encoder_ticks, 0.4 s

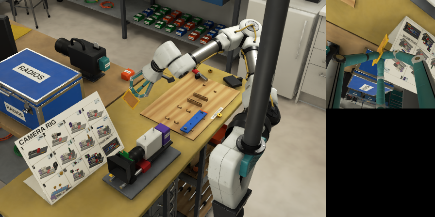R joints 124 55 -108 135 78 -76 -6, 564 -169 299, 54 3 -84, 2 100 5, 1, tips 0 -9 199, 6 3 199, -5 3 199. Torso joints 402. Base. Camera -286 839 1300, 44 -63 -64, -82 -58 1
3456,2672,824,3586,2934,1180,1980,1,0,-9,199,6,3,199,-5,3,199,402,0,0,2048

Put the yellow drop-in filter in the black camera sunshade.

3469,2501,901,3485,3116,1178,2033,0,0,0,196,2,-4,197,1,-5,196,401,0,0,2048
